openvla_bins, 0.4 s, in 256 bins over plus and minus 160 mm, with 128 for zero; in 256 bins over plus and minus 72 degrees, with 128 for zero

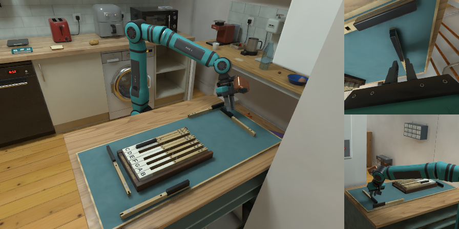R 307 -31 1102, 20 97 10, 88 -23 42, 19. Camera 1520, 4 -83 -55

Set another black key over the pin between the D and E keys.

127 133 132 128 128 127 56
